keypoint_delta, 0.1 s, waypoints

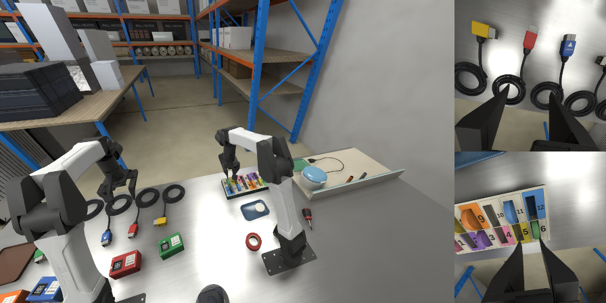R 19 582 540, -3 99 13, -95 1 -30, 33. L -432 546 373, 1 100 -3, -96 0 -29, 75. Camera 658, 0 62 79, 100 0 0

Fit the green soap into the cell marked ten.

R488502495501500500501501499 L500500500
